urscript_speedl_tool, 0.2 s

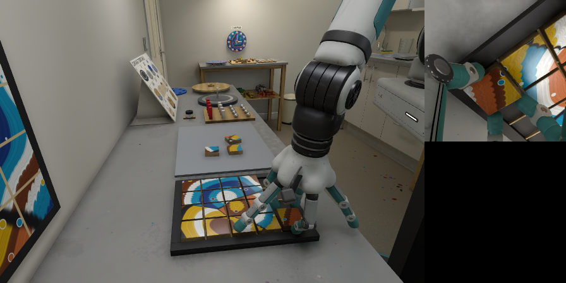R 140 331 380, -9 99 10, -8 -10 99, 47, tips 0 -31 147, 109 -35 133, 18 25 147, -19 26 146, -106 -34 135. Camera 364, -2 41 91, 100 4 0

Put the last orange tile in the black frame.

speedl(in_tool([-0.010, -0.005, 0.002, 0.00, 0.00, 0.00]), a=5)
rq_move(203)
set_thumb([0.000, 0.000, 0.000])
set_index([0.000, 0.000, 0.000])
set_middle([0.000, 0.000, 0.000])
set_ring([0.000, 0.000, 0.000])
set_little([0.000, 0.000, 0.000])
